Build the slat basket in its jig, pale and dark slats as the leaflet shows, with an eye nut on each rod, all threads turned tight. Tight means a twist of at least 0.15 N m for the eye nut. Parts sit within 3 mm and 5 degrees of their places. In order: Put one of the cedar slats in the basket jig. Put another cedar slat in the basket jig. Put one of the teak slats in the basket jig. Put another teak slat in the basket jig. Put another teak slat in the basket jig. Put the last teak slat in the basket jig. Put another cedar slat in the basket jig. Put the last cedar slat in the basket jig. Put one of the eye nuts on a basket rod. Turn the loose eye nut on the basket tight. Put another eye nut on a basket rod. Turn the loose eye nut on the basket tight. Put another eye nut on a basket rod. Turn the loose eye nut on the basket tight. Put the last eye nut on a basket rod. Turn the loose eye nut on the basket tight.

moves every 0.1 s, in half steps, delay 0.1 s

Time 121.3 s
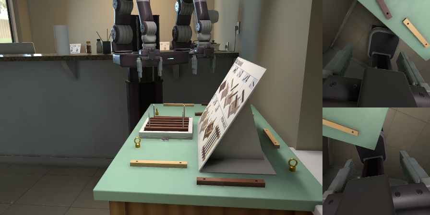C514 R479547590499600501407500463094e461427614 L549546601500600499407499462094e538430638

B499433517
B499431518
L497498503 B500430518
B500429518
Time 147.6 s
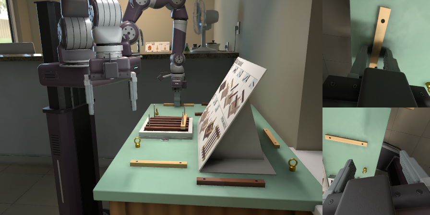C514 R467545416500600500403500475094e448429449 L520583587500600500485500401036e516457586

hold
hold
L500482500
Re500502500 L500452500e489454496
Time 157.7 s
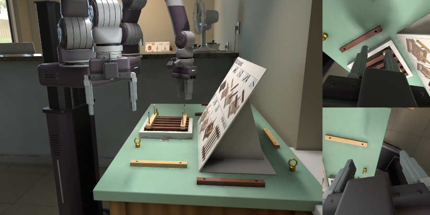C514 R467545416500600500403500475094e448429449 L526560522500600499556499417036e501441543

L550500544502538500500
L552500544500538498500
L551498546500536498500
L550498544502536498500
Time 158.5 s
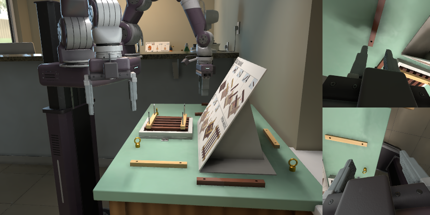C514 R467545416500600500403500475094e448429450 L547560540499600499507499400036e512444554

L513498514502510498500
hold
hold
L500502500500500500500
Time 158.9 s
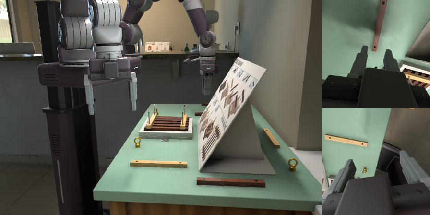C514 R467545416500600500403500475094e448429450 L549560541500600500503500400036e513445554

L506524501
L515546501
L521558502
L519560502
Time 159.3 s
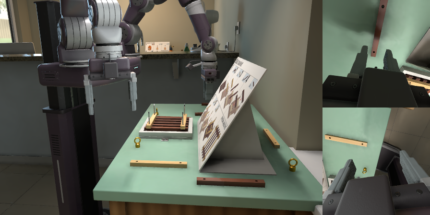C514 R467545416500600500403500475094e448429450 L552567541500600500502500400036e517449553

L515558501
L510554500
L506544501500498498500
L502532502
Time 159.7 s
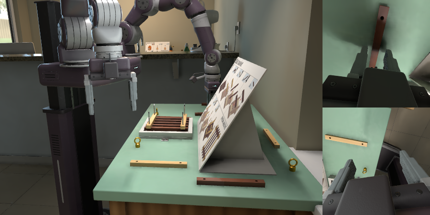C514 R467545416500600500403500475094e448429450 L555580541499600500503500400036e523461552

L500516502
hold
hold
hold
hold
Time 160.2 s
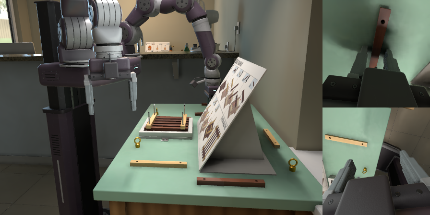C514 R467545416500600500403500475094e448429450 L555584541500600500503500400036e525464551

L498498500500500500464
hold
L498498502
hold
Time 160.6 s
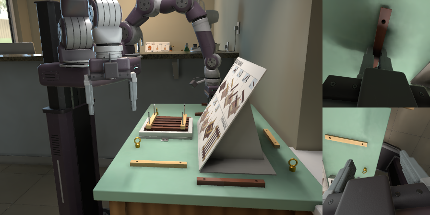C514 R467545416500600500403500475094e448429450 L555584541500600500503500400015e525464551

L498484502
L498460500
L495436497500502500500
L487420495500504500500
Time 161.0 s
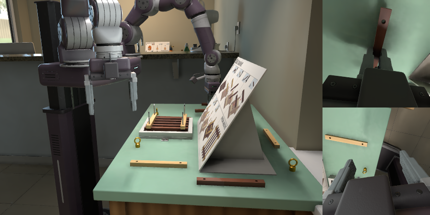C514 R467545416500600500403500475094e448429450 L555578541500600500503500400015e523461552

L472418485500506502500
L456428475500506502500
L439446464500506502500
L427468456500508502500
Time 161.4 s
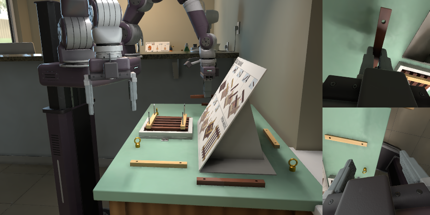C514 R467545416500600500403500475094e448429450 L548561536501600500499500400015e514447552

L423484453498508502500
L420494452498508502500
L418498452498508502500
L418500452498508502500
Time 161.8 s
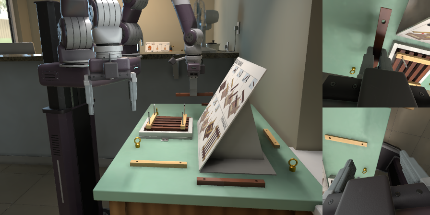C514 R467545416500600500403500475094e448429449 L528558524501600500492500400015e501440544

L423500455498508502500
L428498458498506500500
L435500463498504502500
L444500469498506502500
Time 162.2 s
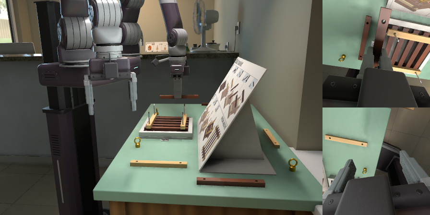C514 R467545416500600500403500475094e448429449 L513558514500600500487500401015e492438538

L456500477
L468498482
L479498488500502500500
L489500496
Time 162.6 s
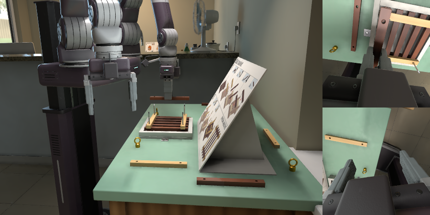C514 R467545416500600500403500475094e448429449 L505558510500600500485500401015e488438535

hold
hold
hold
L500498500
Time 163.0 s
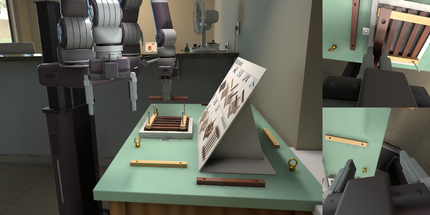C514 R467545416500600500403500475094e448429450 L505558510500600500485500401015e487438535

L500500498498496500500
L501502496
L501502496500498500500
L499502496
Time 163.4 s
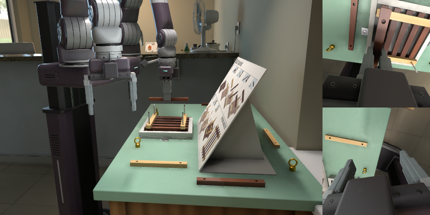C514 R467545416500600500403500475094e448429449 L505559508500600500487500401015e488439534

L499502496
L502504498
L500506500
L498508502
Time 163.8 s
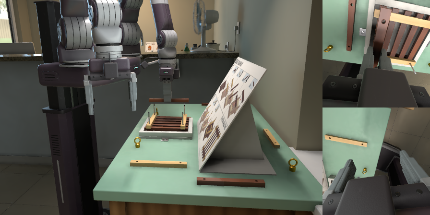C514 R467545416500600500403500475094e448429449 L505560507500600500487500401015e488440533

L498510502
L498510502
L498508502
L498510502
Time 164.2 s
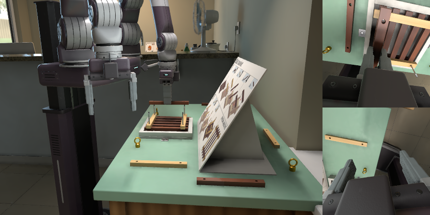C514 R467545416500600500403500475094e448429449 L505562507500600500487500401015e489441532

L498510502
L499508504
L498498502
hold
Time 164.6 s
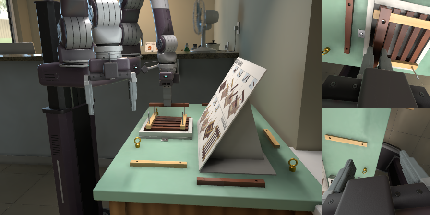C514 R467545416500600500403500475094e448429449 L505564507500600500487500401015e489443531

hold
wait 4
L501502504
L501506504
L498508502
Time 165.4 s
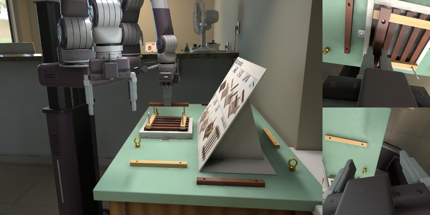C514 R467545416500600500403500475094e448429449 L505564507500600500487500401015e490443531

L498508502
L498508502
L499508504
L498510502
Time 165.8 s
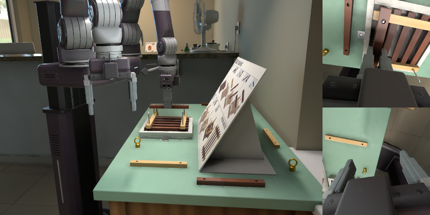C514 R467545416500600500403500475094e448429449 L505566507500600500487500401015e490445529

L498510502
L498508502
L498508502
L498508502
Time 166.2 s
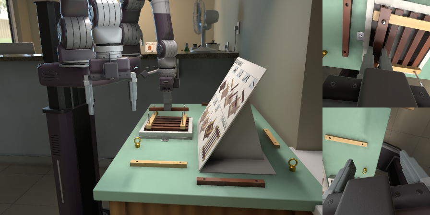C514 R467545416500600500403500475094e448429449 L505569507500600500487500401015e491447528

L500508502
L500508502
L498508502
L497508503
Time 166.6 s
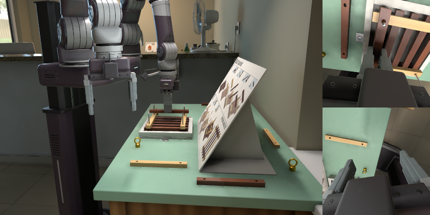C514 R467545416500600500403500475094e448429450 L505571507500600500487500401015e492449527

L498510502
L498510502
L498508502
L499508504
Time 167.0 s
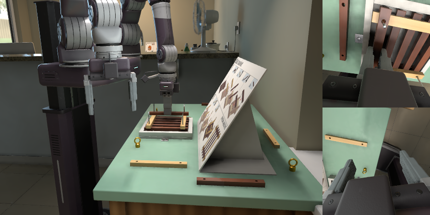C514 R467545416500600500403500475094e448429449 L505573507500600500487500401015e492450527

L498498502
hold
L500500502
hold
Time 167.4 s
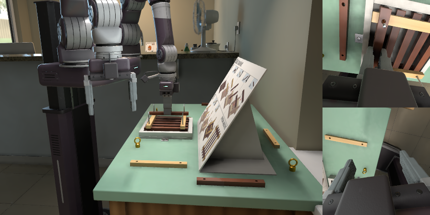C514 R467545416500600500403500475094e448430449 L505573507500600500487500401015e492450527

hold
hold
L500498502500500500521
hold
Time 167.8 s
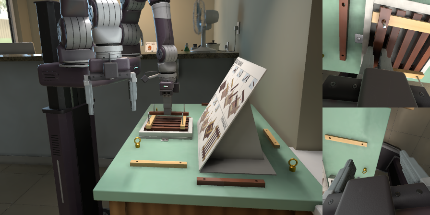C514 R467545416500600500403500475094e448429450 L505573507500600500487500401015e492450527

hold
hold
L498496502
L499476504
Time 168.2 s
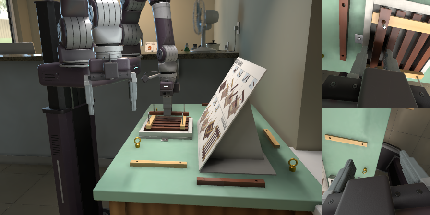C514 R467545416500600500403500475094e448429450 L505572507500600500487500401036e492450527

L497452507
L496438521
L496434538500502500500
L492456557500506500500
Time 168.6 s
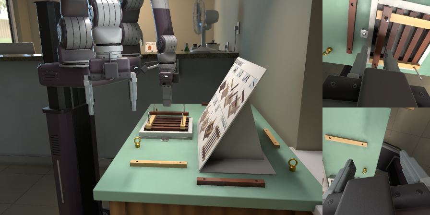C514 R467545416500600500403500475094e448429450 L505560511500600499486499401036e488439535

L490484570500508500500
L491502565502506502500
L491508555502506502500
L493510542
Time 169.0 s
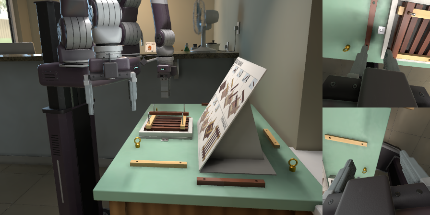C514 R467545416500600500403500475094e448430449 L503559525499600500481499402036e489436542

L496508531500502500500
L496504519500502500500
hold
L498500502
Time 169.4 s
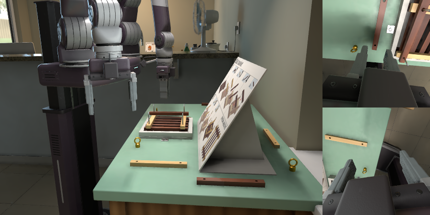C514 R467545416500600500403500475094e448429449 L503560529500600499480499402036e490436543

hold
L500502502
L508522500
L518544498
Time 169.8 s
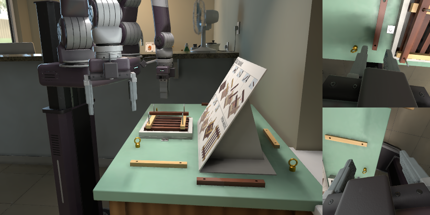C514 R467545416500600500403500475094e448429449 L503561529500600500479499402036e490436543

L522556495
L523560495
L520558496
Re500498500 L516554497500500498500e521554485
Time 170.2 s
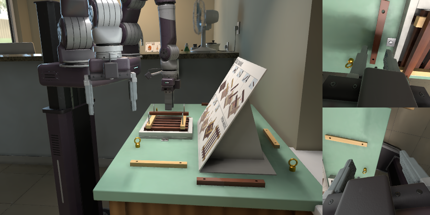C514 R467545416500600500403500475094e448429450 L509576527499600500480500402036e500450536

Re500498500 L508546500e511546494
Re500498500 L502534502e502534500
L498516502
L498504502
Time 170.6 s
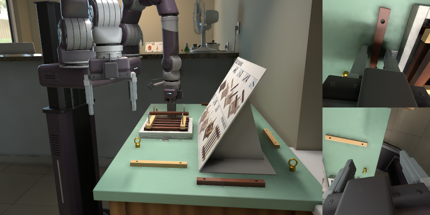C514 R467545416500600500403500475094e448429449 L510584527500600500480500402036e501458535

hold
hold
L500500502500500500464
hold
hold
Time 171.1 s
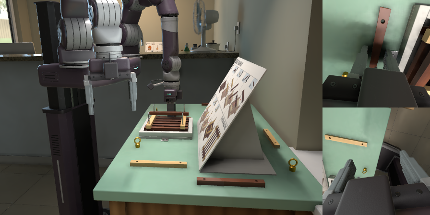C514 R467545416500600500403500475094e448429449 L510584527500600500480500402021e501458535

L498498502
L498486502
L498462502
L498440498
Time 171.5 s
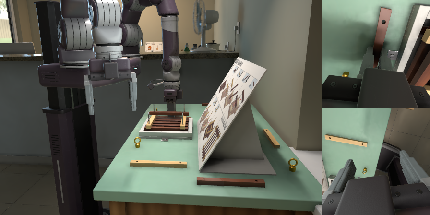C514 R467545416500600500403500475094e448429449 L510583527500600500480500402015e501457536

L496424493
L495418477500498500500
L491426457
L489444437500498502500
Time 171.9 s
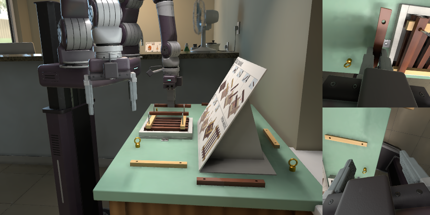C514 R467545416500600500403500475094e448429449 L509565523501600500480500402015e491442541

L487464421500496502500
L484480414
L483492410
L484498414498498500500
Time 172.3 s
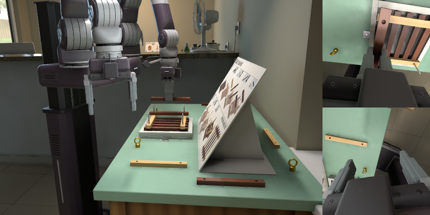C514 R467545416500600500403500475094e448429449 L506558505500600501482501402015e486442533

L483500420
L485498430498498500500
L487498439498498500500
L490500451
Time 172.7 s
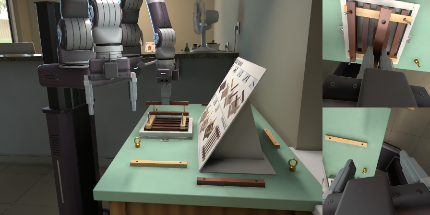C514 R467545416500600500403500475094e448429449 L502558488500600501484501401015e484446525

L492500465
L495498478
L496498491
hold
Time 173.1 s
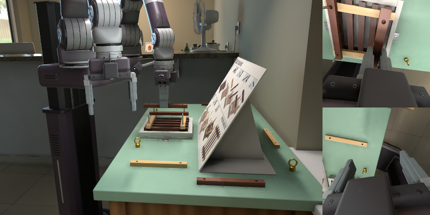C514 R467545416500600500403500475094e448429449 L501558480500600500484500401015e483448522

L498498502
L499498504500498500500
hold
hold
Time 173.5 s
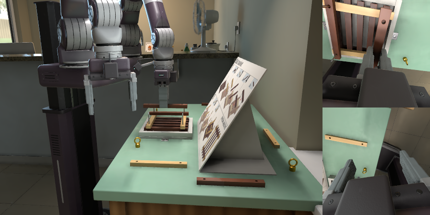C514 R467545416500600500403500475094e448429449 L501558480500600500484500401015e483448522

L500498500
L499500496500496500500
L501500494500494500500
L500500492
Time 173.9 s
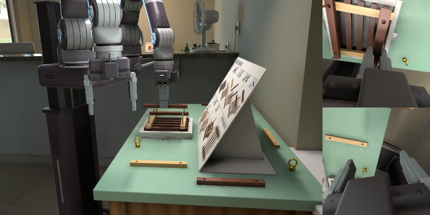C514 R467545416500600500403500475094e448429449 L501559480499600500487500401015e483449521

L498500492
L499502494
L499504496
L500506500
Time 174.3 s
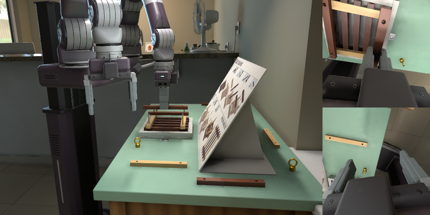C514 R467545416500600500403500475094e448429449 L501559478499600500487500401015e483450520

L500508502
L498508502
L498508502
L498510502
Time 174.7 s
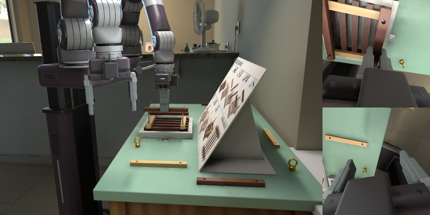C514 R467545416500600500403500475094e448429449 L501561477500600500487500401015e484451519

L498510502
L498508502
L498508502
L498510502
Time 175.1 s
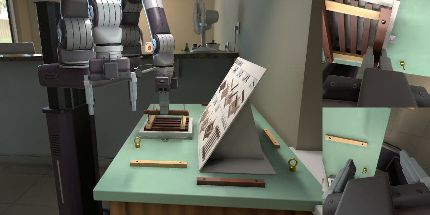C514 R467545416500600500403500475094e448429449 L501564477500600500487500401015e484453518

L498510502
L500508502
L500508502
L498508502
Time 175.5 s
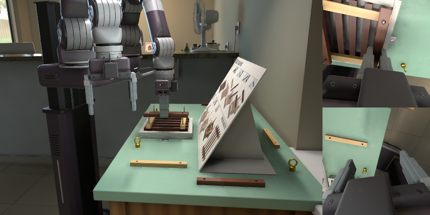C514 R467545416500600500403500475094e448429449 L501566477499600500487500401015e485455517

L498508502
L498510502
L498510502
L498508502
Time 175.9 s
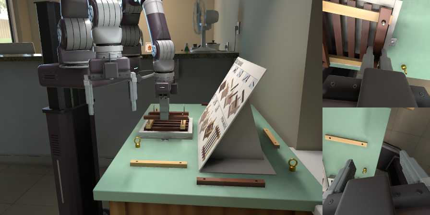C514 R467545416500600500403500475094e448429449 L501569477500600500487500401015e485456516

L498508502
L498510502
L498510502
L498508502
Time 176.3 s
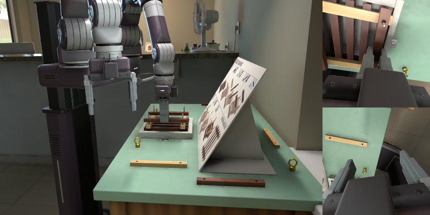C514 R467545416500600500403500475094e448429449 L501571477500600500487500401015e485458516

L500508502
L500510502
L499508504
L498498502
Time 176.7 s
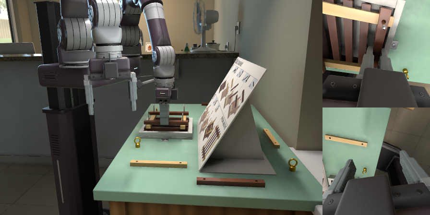C514 R467545416500600500403500475094e448429449 L501573477499600500487500401015e486459515

hold
hold
hold
hold
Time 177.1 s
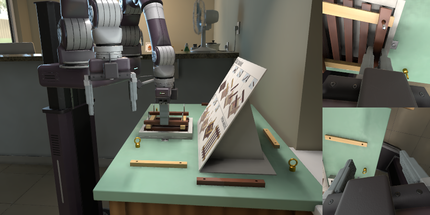C514 R467545416500600500403500475094e448429449 L501573477500600500487500401015e485459515

hold
R498498502500500500460 L499498504500500500521
R498498502500500500460
R498498502500500500460
hold
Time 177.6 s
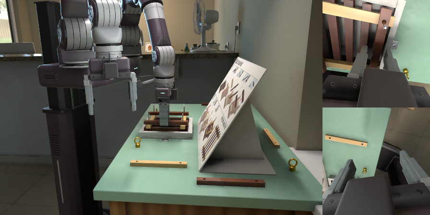C514 R467545416500600500403500475094e448429449 L501573477499600500487500401036e485459515

hold
hold
R498498502500500500472
hold
